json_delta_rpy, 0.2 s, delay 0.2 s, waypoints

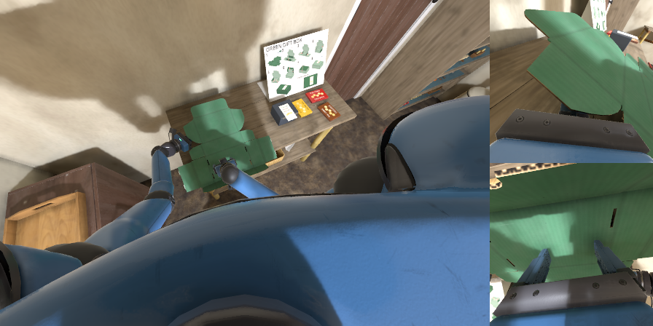R 437 1 842, 60 9 -80, -16 99 0, 83. L 643 103 855, 50 -79 -34, -84 -54 1, 0. Base. Head -16 67. Camera 87 -16 1635, 37 -11 -92, -28 -96 0

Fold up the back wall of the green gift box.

{"right": {"position": {"x": 8.7, "y": 11.6, "z": -3.2}, "rotation": {"roll": 1.2, "pitch": -6.6, "yaw": 0.4}}, "left": {"position": {"x": -0.4, "y": 0.0, "z": 0.2}}, "base": {"forward": 0.0, "left": 0.2, "turn_left": 0.0}}
